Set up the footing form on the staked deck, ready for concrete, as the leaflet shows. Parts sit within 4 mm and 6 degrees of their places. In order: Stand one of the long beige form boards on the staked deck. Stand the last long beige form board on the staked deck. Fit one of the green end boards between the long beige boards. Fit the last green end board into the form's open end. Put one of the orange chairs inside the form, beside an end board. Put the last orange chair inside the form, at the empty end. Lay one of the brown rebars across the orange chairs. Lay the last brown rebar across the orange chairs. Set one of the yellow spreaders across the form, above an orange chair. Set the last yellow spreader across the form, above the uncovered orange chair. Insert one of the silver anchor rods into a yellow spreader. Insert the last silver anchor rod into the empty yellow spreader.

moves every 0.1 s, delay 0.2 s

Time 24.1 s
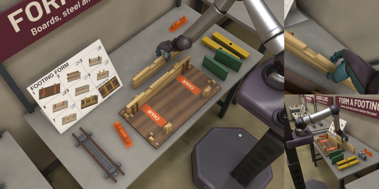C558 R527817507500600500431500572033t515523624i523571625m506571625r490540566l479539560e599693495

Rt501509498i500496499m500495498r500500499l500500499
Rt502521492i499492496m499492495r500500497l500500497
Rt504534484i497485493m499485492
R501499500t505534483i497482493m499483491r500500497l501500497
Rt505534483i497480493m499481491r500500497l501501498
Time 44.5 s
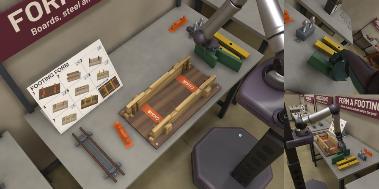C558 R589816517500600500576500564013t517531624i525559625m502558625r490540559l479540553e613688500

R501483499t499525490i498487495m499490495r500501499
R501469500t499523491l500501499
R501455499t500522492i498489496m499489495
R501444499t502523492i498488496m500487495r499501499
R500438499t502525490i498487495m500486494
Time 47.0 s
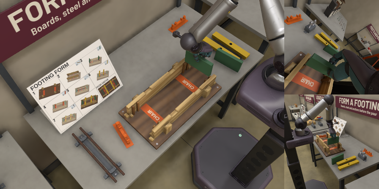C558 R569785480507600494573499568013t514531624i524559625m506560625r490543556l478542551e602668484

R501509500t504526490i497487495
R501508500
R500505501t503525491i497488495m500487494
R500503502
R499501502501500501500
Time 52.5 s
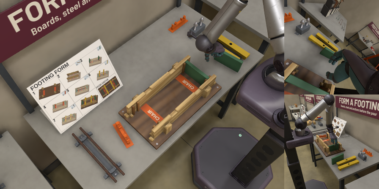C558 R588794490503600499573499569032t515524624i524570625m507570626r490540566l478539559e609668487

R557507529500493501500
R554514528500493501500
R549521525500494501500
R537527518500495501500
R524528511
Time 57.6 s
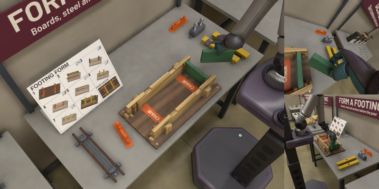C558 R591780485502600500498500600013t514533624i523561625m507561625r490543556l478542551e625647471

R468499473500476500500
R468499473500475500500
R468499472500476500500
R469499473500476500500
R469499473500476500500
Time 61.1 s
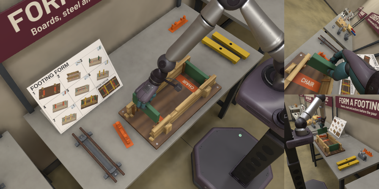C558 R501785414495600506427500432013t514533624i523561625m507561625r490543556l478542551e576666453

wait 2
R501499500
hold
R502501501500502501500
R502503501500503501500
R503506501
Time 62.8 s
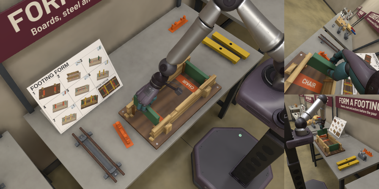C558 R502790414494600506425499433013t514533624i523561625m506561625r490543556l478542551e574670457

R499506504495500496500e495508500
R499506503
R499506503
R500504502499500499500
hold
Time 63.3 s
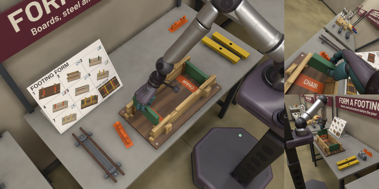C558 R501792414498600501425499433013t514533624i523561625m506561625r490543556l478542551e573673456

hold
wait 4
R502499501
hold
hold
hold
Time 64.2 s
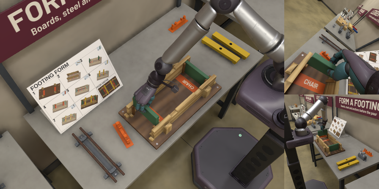C558 R501794415499600500426499433013t514533624i523561625m506561625r490543556l478542551e572674457

R502508500
R502518500500501500500t503531487m499484492
R502527500
R502530499
R501530499
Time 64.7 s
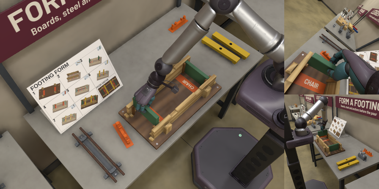C558 R501796415499600500425499433013t514533624i523561625m505561625r490543556l478542551e571676458

R501528499
R501525500
R502521500
R501513500t504530487i499485494m501485493
hold
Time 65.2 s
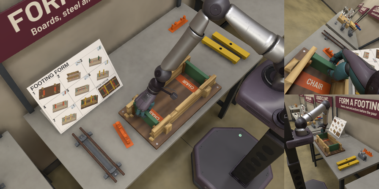C558 R501808415500600500425499434013t513533624i523561625m504561625r490543556l478542551e567687462

R501501500500500501500
Rt503529488i497487495
hold
hold
R502501500t501515495i500493498m500492497
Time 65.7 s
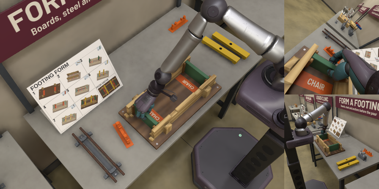C558 R501812415499600500425499434013t514533624i524560625m506561625r490543556l478542551e567691463

Rt501500500i501500500m500499500
Rt500498500i501502500m500502500
Rt500496500i500504500m500504500
R502500500t500492500i500508500m500508500r500499502l500499501
Rt501493500i499508500m500507500r500496504l501497503
Rt501496500i500504500m500504500r500499505l501498505
Rr500499503
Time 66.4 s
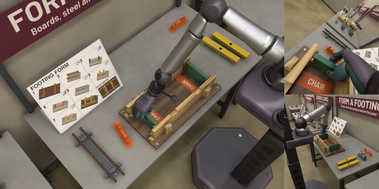C558 R501812415499600500425499434023t514528624i524565625m506566625r490543556l478541551e567691464

Ri500499500m500499500r500501504l500500502
Rr500501503l500500502
Rr500501503
Rr500500502l501500502
R501493500t501501500
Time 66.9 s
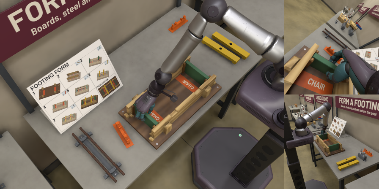C558 R501812415499600500425499434031t514524624i524569625m506569625r490541563l478539556e567691464

R501483500r500499501l500500502
R499470498r500499501l500500502
R496458496500501499500
R485455491501503498500r500499501
R471461483502506497500
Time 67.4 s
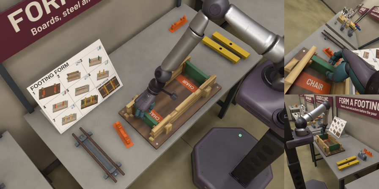C558 R501806414499600500425499434030t515524624i524569625m506569625r490541565l478539559e568687463

R458474476503508496500e483481422
R450486471504509496500
R449500470504510496500
R452516472503509496500
R461531477503508497500
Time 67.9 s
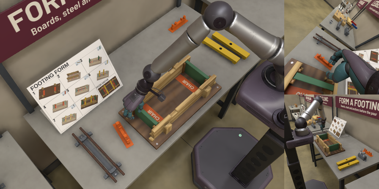C558 R486795407504600503419505441030t515524624i524569625m506569625r490540566l479539560e564676439

R472544484502505498500
R483547490502504499500
R492544495
R498532498
R501518499
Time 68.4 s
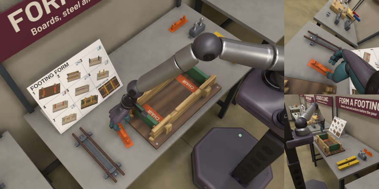C558 R473809399509599505415511449030t515524624i524569625m506569625r490540566l479539560e555692419

R501507500
hold
hold
hold
R501507501
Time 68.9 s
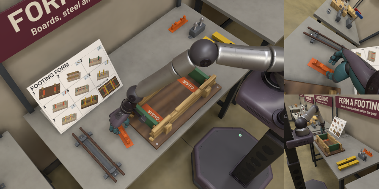C558 R472815399509599506414511450030t515524624i524569625m506569625r490540566l479539560e553700418

R501515501
R502524501
R502528501
R502526500
R502522500
R501514500
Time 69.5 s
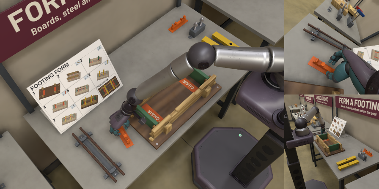C558 R472822399509599506414511450030t515524624i524569625m506569625r490540566l479539560e552705419

hold
hold
Rt500504500i500496500m500495500
hold
Rt500504500m500495500
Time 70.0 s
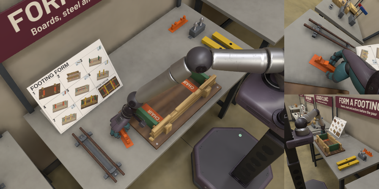C558 R472828399509599506414511450030t515524624i524569625m506569625r490540566l479539560e551711420

Rt500504500i500496500m500495500
Rm500495500
Rt500503500i500496500m500495500
Rt500504500i500496500m500495500
Ri500496500
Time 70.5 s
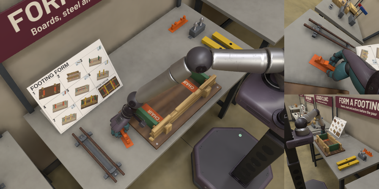C558 R472828399509599506414511450017t515530624i524563625m506561625r490540566l479539560e551711420

Rt499499500i500496500m500500499
Rt500503499i499500500m500498499
Rt500510497i499498499m500495498r500500498l500500498
Rt501517495i499495498m499492497r500500497l501500497
Rt501518494i499493497m499491496r500500497
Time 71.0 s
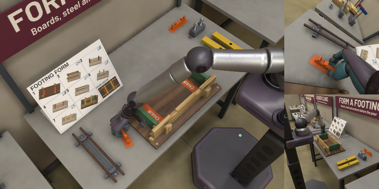C558 R472828399509599506414511450013t515531625i524559625m506558625r490540566l479539560e551711420

Rr500500497l501501497
Rm500490496r500500497
Rt502516495r500500497l500500498
Rr500500497l500500498
hold
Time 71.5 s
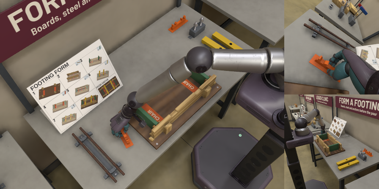C558 R472828399509599506414511450009t515534624i523559625m506558625r490540562l479540556e551711420

Rt501516495r500501497l500501498
R502493500
R502481500e501486496
R501465500i499494498r500501499l500501498e504472495
R501449500e507459494
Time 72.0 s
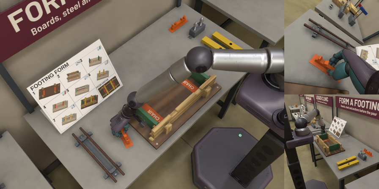C558 R472828399509599506414511450009t516534624i523558625m507557625r490541558l479540553e551711420

R502439500e510453494
R503433500r499501499e513450494
R510436506500499500500e516449500
R521444516500498500500e519448511
R534458528500497500500e521451525
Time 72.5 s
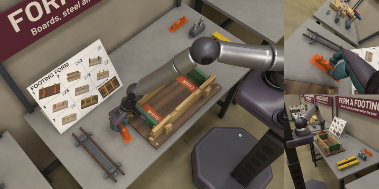C558 R472809399509599506414510450009t516534624i523559625m507557626r490542556l478541551e554694418

R545472536500497500500e522457537
R551484541500496500500e522464545
R553492542500496499500e523472549
R554496542500496499500e523478551
R555499542500496499500e525482552
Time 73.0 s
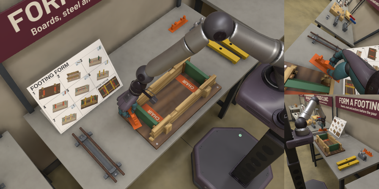C558 R485793410508600506416510447009t516534624i523559625m507557626r490542556l478542551e563674429

R555499543500496500500e528485552
R555499543499496500500e530488551
R554499543499496500500
R554499543500496500500t500515495m499490495r500501500
R554499543500496500500
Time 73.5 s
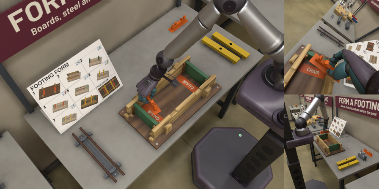C558 R507792427508599506419510442009t516534624i523559625m507557626r490542556l478542551e575666451

R554499543500496499500
R555499543500496499500
R555500543500496499500
R555500543500496500500
R554501543500496500500e541497527
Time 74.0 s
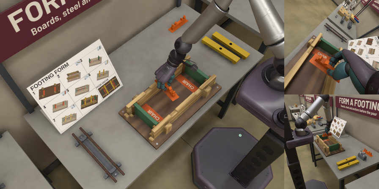C558 R528792445508599507422510438009t516534624i523559625m507557626r490543556l478542551e590663469

R553504542500496500500e539499524
R552508541500496500500e536502522
R547513536500496500500
R537518529
R525517518
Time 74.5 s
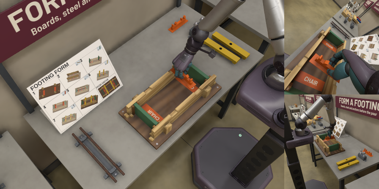C558 R550793463507599507426510433009t516534624i523559625m507557626r490543556l478542551e608662481

R513512509500499499500
hold
hold
Ri499495499m499489495
hold
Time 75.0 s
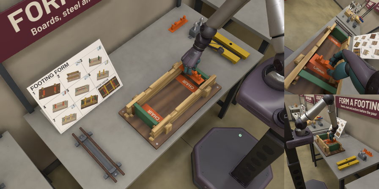C558 R560799471507599507428510431009t516534624i523559625m507557626r490543556l478542551e614666487

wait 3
R500499499
hold
hold
R500500500499498501500
R500502500498496502500
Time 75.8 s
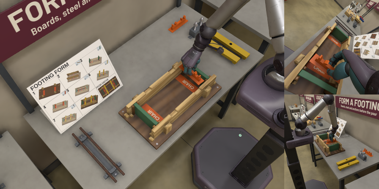C558 R560799471508599507428511431009t516534624i523559625m506557626r490543556l478542551e613666487

R500506500497493504500
R500512500497492504500
R501522500497494503500
R500532499
R501539499
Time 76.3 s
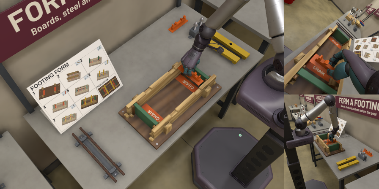C558 R559802471504600505433506426009t516534624i523559625m506557626r490543556l478542551e614670490

R501541499
R501536500
R501531500
R501525500
R501521499
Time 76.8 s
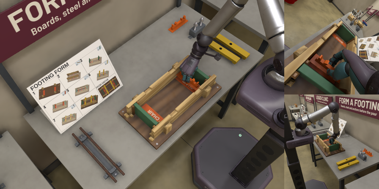C558 R559817471503600503434504425009t516534624i523559625m506557626r490543556l478542551e613684498

R501514499t499515495i500494498m499489494
hold
hold
hold
Rt499511497i499496499m500492496
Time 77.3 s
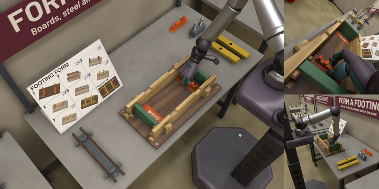C558 R559824471503600504434504425009t516534624i524559625m506557625r490543556l478542551e612692501

Rt500504499i500499500m500497499
Rt500499500i500501500m500501500
Rt500497500i500503500m499503500
Rt500495500i500505500m500505500
Rt500495500i500505500m500508500r500499502l500499504
Rt500498500m500506500r500498506l500499503
Rm500503500r500499504l501498506
Rl500500503
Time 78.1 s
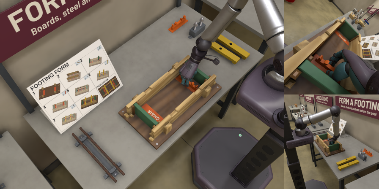C558 R559824471503600503434504425022t516528624i524564625m506564626r490542557l478541553e612692501

Rt499500500r500500502l500500503
Rl500500502
Rr500500502
R501497500r500500502l501500501
R501487500r500500502l501500501e499487495
R501473500r500500502e501473490
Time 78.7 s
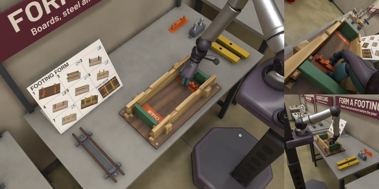C558 R559824471503600503434504425023t515528624i524565625m506566626r490541563l478540558e612692501

R501455500e504456483
R501443503500501501500r500499501l500499501e510447478
R500441516499507501500r500499501e519450479
R500449532498513502500e526461485
R500464546497519503500
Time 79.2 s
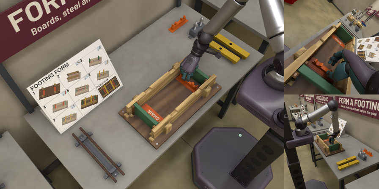C558 R559809471502600504434504425023t515528624i524565625m506566626r490541565l479539559e613680496

R500477555497522504500t500496500i499504500m500504500
R500489559497524504500
R499495560497525504500
R499498560498525504500i500501500
R499499560498525505500
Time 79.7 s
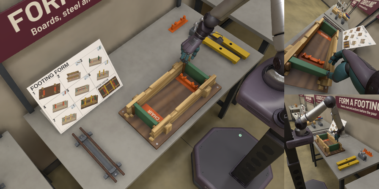C558 R559797491498600500416498446029t515525624i523569625m506569626r490540566l478539560e625671494

R500499559499525505500
R500500559499524505500
R499500559499524505500e514515509
R499500559500525505500e512516509
R499499559500525505500e512516508
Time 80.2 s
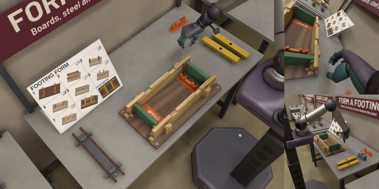C558 R558797515492600498403491479030t515524624i523569625m506570626r490540566l478539560e633677499

R500499559501525505500e512517508
R499499558501525506500e510519509
R500499558501525505500e509520509
R499500558502525505500e508522509
R499500558502524505500
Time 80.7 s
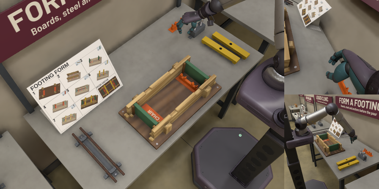C558 R557797540484599502402484514030t515524624i523569625m506570626r490540566l478539560e638683502

R499501558503524505500
R499504558503525505500
R498508557503525505500
R498514557503525504500
R498525554503523504500
